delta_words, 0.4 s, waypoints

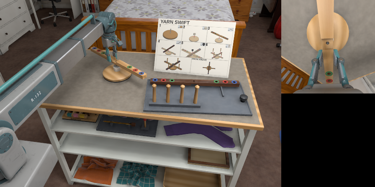R -190 678 1185, 0 100 0, -72 0 -70, 29. Base. Camera 778, -2 62 78, 100 4 0

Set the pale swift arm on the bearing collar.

R down 4 tipaway 0 close 29 B499500500
